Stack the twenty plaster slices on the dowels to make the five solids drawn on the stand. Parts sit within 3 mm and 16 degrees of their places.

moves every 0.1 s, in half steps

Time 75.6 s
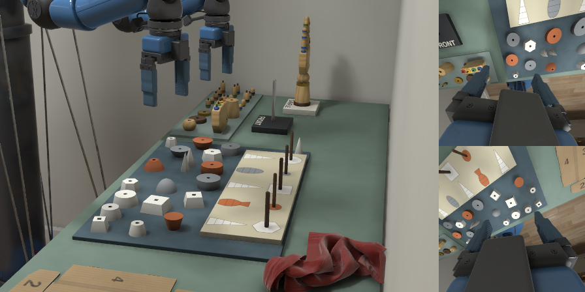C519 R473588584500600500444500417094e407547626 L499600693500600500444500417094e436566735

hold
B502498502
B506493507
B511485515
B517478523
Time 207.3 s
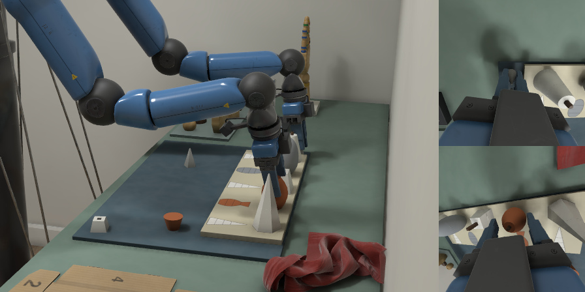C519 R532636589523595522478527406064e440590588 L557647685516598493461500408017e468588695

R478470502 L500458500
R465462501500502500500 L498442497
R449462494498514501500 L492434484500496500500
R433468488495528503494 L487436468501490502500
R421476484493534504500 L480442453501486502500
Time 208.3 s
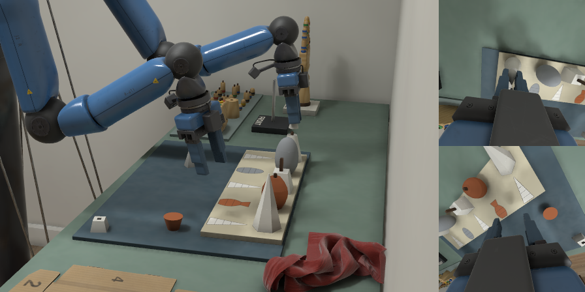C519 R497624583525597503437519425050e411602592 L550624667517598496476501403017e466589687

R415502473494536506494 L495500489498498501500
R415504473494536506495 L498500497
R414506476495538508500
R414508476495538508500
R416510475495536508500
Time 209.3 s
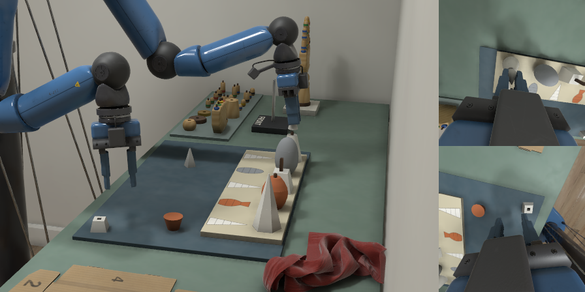C519 R448631568506599484401503486041e375601600 L549624666517599496477500403017e465589687

R442524482499528506500
R456524487499520506500
R471518492499514503500
R483512496499508503500
R493506497
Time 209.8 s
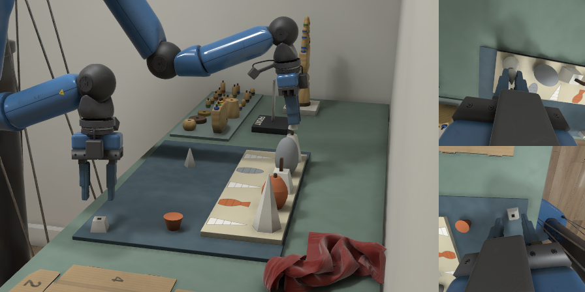C519 R439635566500599483400500501041e368599604 L550624666517598496477500403017e465589687

R499502498500502500500
hold
hold
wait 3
R500508500 L498502501
R498518501498498501500 L497506499
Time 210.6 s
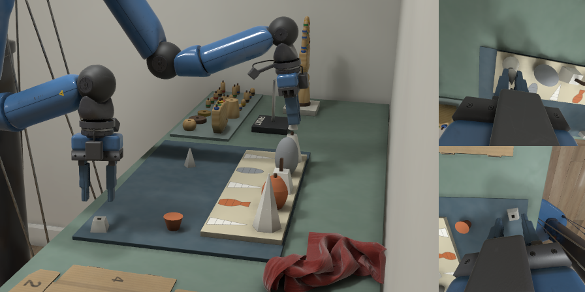C519 R439636566500599483400500502041e368599604 L550624666517599496477500403017e465589687

R498532501 L498512501
R498544501 L498514501
R500544500 L500514500
R500536500500500500494 L500512500500500500516
R500524500 L500508500
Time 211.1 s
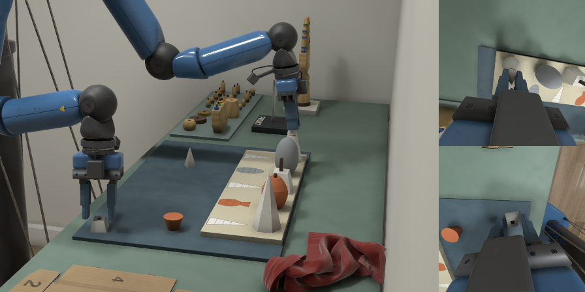C519 R439647566499598482400499501041e366598605 L549628666517599496477500403017e464589687

R500514500
R500506500
R498502501500500500494
hold
R500498500500500500494
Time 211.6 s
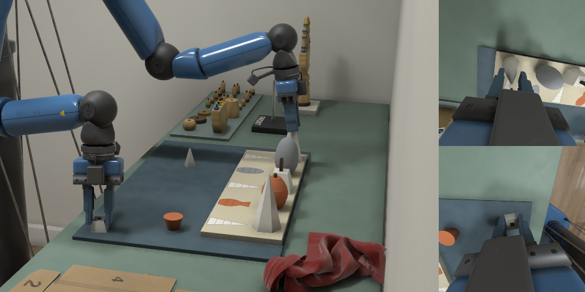C519 R439649566499598482400499501029e365598605 L549628666517599496477500403033e464589687

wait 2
R500500500
R500500500500500500494
hold
R500498500
R501488502 L492498503
R507476503 L483494503
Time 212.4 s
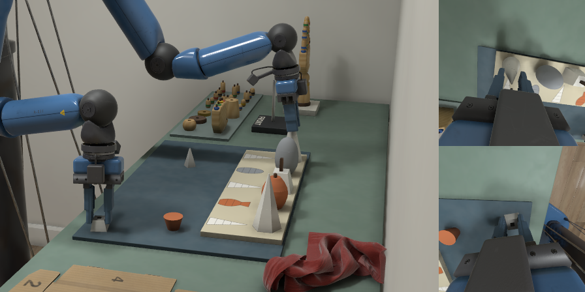C519 R439648566499598482400499501027e365598605 L549628666517599496477500403033e464590687

R527464513500494500500 L467492507
R552456526500488500500 L451494509500498500500
R572458535500478500500 L434498508500488500500
R583464542502466499500 L419504504501478502500
R588468546502462499500 L410510500501472502500
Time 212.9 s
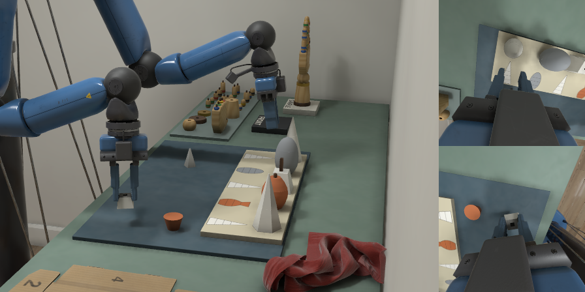C519 R452638572502598482401499488027e377602597 L536627668517598497483500401033e451596690

R590472545502462499500 L407512495500468500500
R590474545500462500500 L404514490500466500500
R590476545500462500500 L406516486500466500500
R591478547502462499500 L408516485501466502500
R593480546502464499500 L408516485501466502500
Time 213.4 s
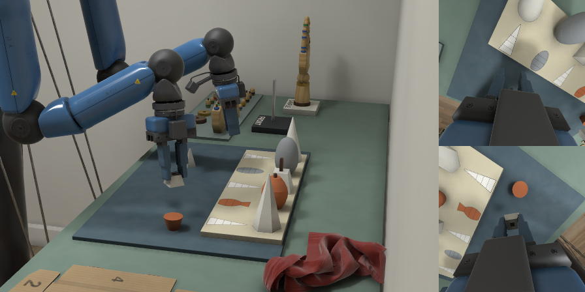C519 R479630586508598484413500450027e400603594 L508631665517598503517500401033e430602694

R593480546500464500500 L410516486500468500500
R593482546500462500500 L415514485498470501500
R591484547502462499500 L430510490498474501500
R592486548502462499500 L444508493500480500500
R594488547502462499500 L462506496501488502500
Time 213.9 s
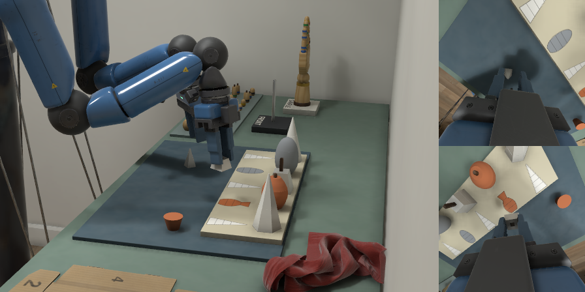C519 R505626599513599489436499423027e424598598 L487634662516598508542500409033e416603701

R593490546502462499500 L477504498499492503500
R593492546500462500500 L490502499
R593492546499464498500
R583494542501466497500
R570498536502470499500
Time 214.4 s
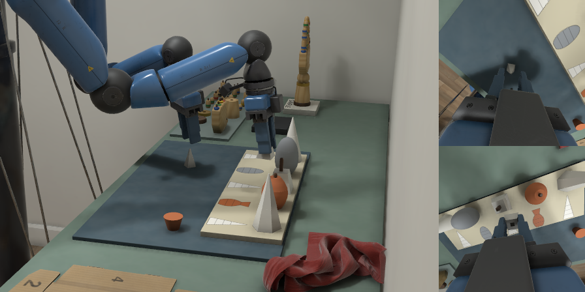C519 R530624611516599494467499406027e444587603 L484635661515599508545500411033e414603702

R551500525502480499500
R530500514501488497500
R513500506
R503500501500498500500
hold
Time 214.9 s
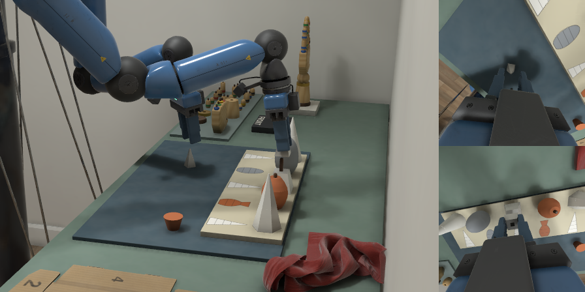C519 R538624615517598496478500403027e451582604 L484635661515599508545500411033e414603702

hold
hold
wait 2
R498502501 L498510501
R497508499 L498522501
R499514498 L498536501
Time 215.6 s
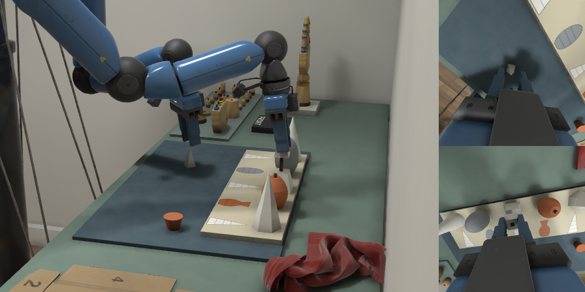C519 R538625615517598496478500403027e450582604 L484636662515599508545500411033e413603702

R499518498 L499546498
R500530500 L499544498
R500540500 L500536500499500498494
R500532500 L500524500
R500518500500500500516 L500514500
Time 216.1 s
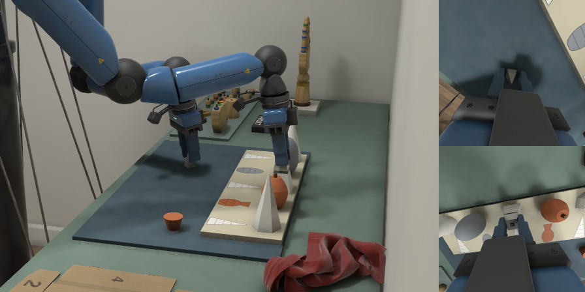C519 R538633615517599496478500403027e449583604 L484648661515599508545500411027e411603704

R500508500 L498506501500500500494
hold
L500500500500500500494
hold
L500500500500500500494
